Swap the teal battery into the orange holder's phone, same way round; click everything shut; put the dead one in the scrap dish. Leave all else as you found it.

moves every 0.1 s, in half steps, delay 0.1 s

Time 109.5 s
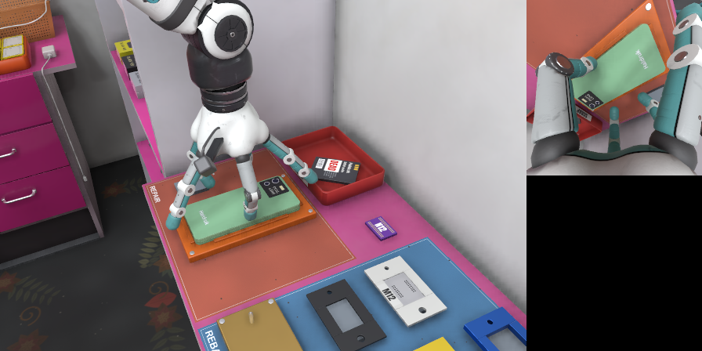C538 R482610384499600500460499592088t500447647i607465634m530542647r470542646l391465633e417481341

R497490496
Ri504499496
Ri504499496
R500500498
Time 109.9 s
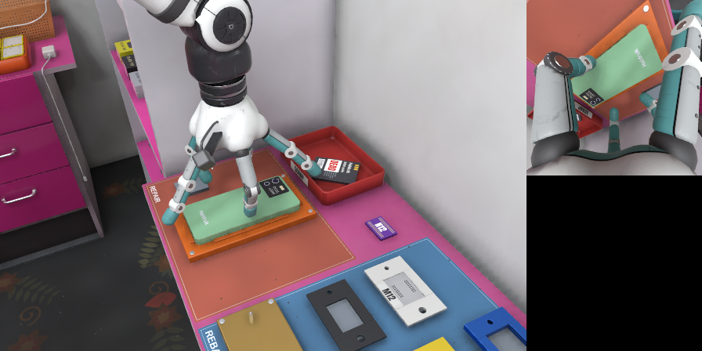C538 R482608383500600500460499592091t500446647i609465633m531544647r468543646l388464630e416480340

hold
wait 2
R497492496
R497484494500500498500
R491474487501500496500
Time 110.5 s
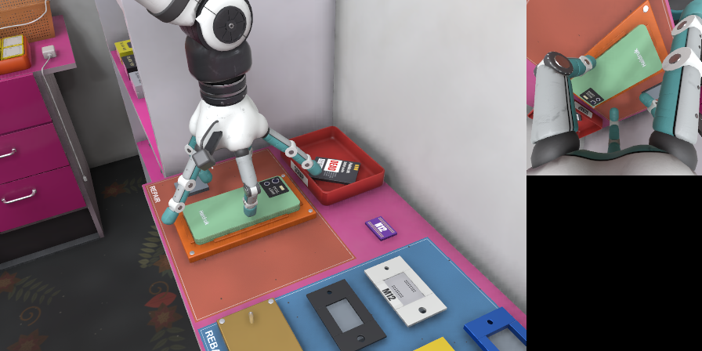C538 R482607383500600500460500592091t500446647i609465633m531544647r468543646l388464629e416480340

R481464477504500491500
R470456459509500484500
R461452444512500477500
R453452434513500473500
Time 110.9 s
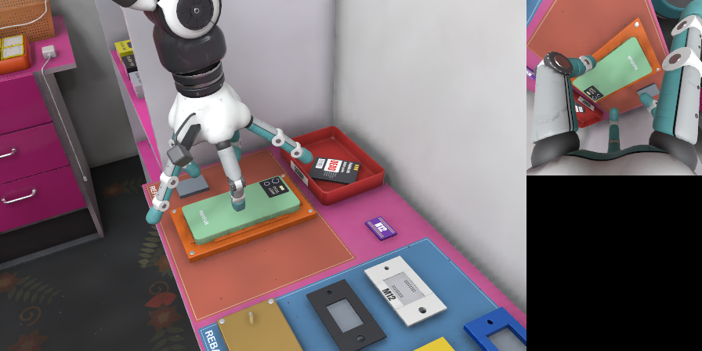C538 R478600378509600505460499592091t500446647i609465633m531544647r468543646l388464629e407474334

R450454430513500473500
R453460434512500475500
R461466444510500478500
R472476461507500484500
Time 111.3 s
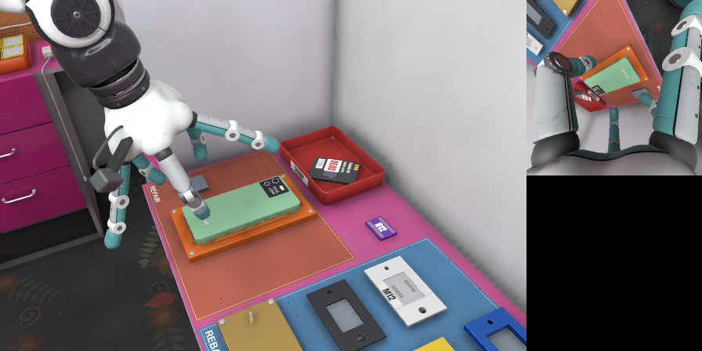C538 R468590364528595514460499591091t500446647i609465633m531544647r468543646l388464629e385465319

R481484473504500491500
hold
hold
hold
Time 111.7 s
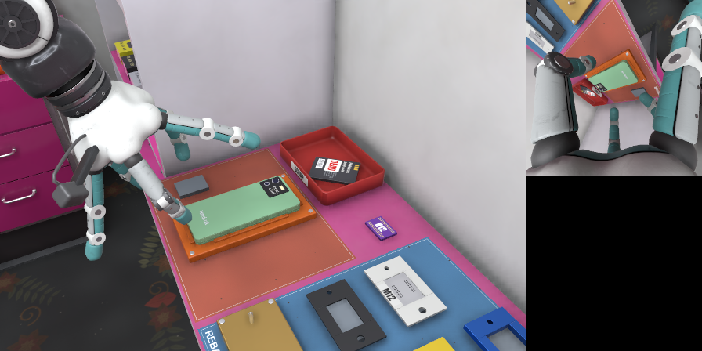C538 R465587360534593517459498591091t500446647i609465633m531544647r468543646l388464629e375464313

R500498498
hold
hold
hold
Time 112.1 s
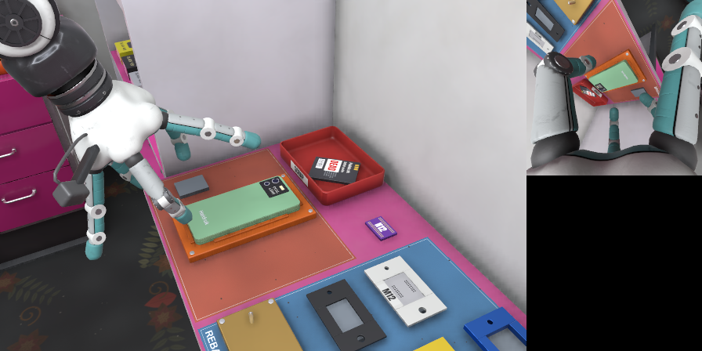C538 R465587360534593516459498591091t500446647i609465633m531544647r468543646l388464629e375464313

hold
hold
hold
hold
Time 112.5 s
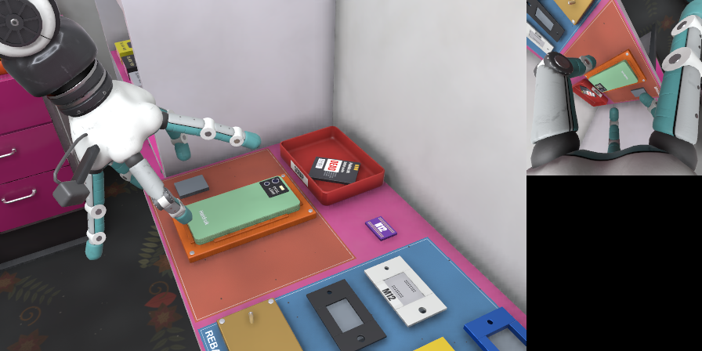C538 R465587360534593516459498591091t500446647i609465633m531544647r468543646l388464629e375464313

hold
hold
hold
hold
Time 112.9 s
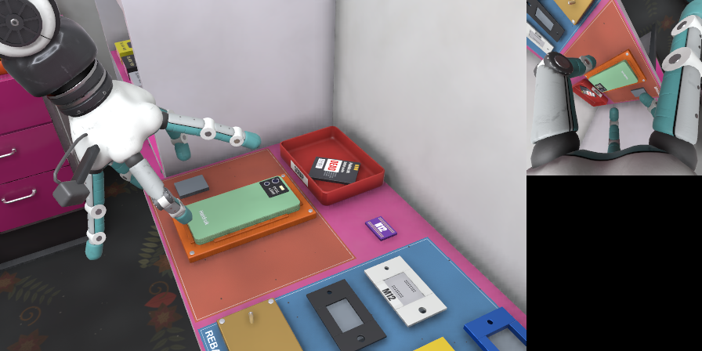C538 R465587360534593516459498591091t500446647i609465633m531544647r468543646l388464629e375464313

done
